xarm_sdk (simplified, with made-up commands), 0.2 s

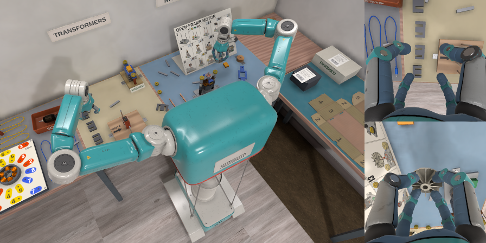R 461 -308 133, 1 1 -100, -63 78 0, 29, tips 0 -21 124, 22 0 122, 0 22 123, -19 0 127. L 374 461 230, 32 3 -95, 73 -64 22, 60, tips 0 37 123, 37 0 123, 0 -37 123, -37 0 123. Base. Camera -385 391 1128, 47 -26 -84, -47 -88 1
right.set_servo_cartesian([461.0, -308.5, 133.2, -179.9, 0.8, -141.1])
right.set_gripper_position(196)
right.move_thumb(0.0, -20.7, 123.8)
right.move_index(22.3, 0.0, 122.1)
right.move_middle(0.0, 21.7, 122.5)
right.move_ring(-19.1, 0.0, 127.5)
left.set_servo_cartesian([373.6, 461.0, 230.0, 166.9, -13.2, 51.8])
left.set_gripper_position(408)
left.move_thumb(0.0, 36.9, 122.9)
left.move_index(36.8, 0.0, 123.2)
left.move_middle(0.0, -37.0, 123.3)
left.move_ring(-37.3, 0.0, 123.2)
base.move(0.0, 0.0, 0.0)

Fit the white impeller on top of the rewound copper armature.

right.set_servo_cartesian([452.1, -295.6, 182.9, -180.0, 0.7, -141.2])
right.set_gripper_position(96)
right.move_thumb(0.0, -8.8, 118.7)
right.move_index(11.4, 0.0, 117.8)
right.move_middle(0.0, 9.9, 117.5)
right.move_ring(7.1, 0.0, 114.1)
left.set_servo_cartesian([373.7, 461.1, 229.7, 166.9, -13.2, 51.8])
left.set_gripper_position(407)
left.move_thumb(0.0, 37.5, 123.6)
left.move_index(37.0, 0.0, 122.8)
left.move_middle(0.0, -37.4, 122.9)
left.move_ring(-37.2, 0.0, 123.1)
